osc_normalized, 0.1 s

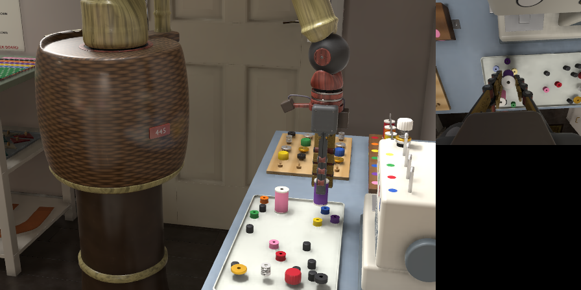R 571 158 97, 1 -1 -100, 56 -83 1, 29. Base. Camera 1300 -800 608, -70 63 -34, 67 74 -1

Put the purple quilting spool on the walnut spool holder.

[-0.030, 0.129, 0.034, 0.000, 0.000, 0.000, 0.61, 0.000, 0.000, 0.000]
